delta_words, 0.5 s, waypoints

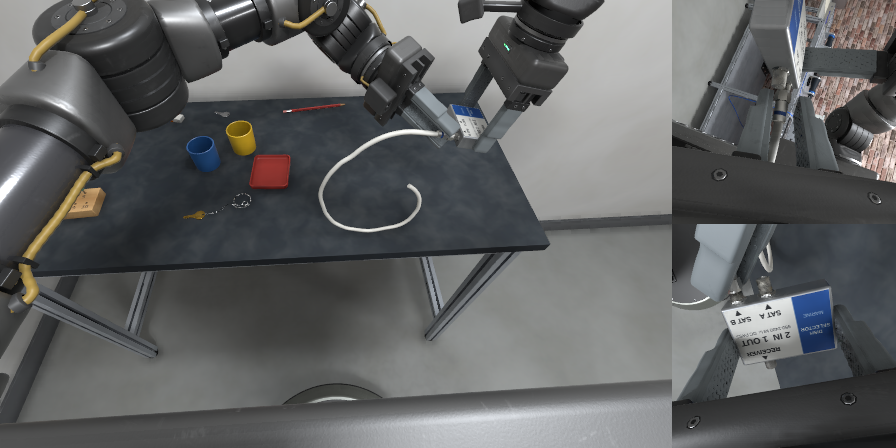R 201 299 381, -22 98 -1, -5 0 100, 74. L 149 291 354, 68 35 -64, 20 -94 -29, 18. Camera 1343, 0 82 57, 100 0 0

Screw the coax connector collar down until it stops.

R up 1 tipaway 0 close 10 L left 1 down 3 tipnear 37 ccw 7 tipright 2 close 18
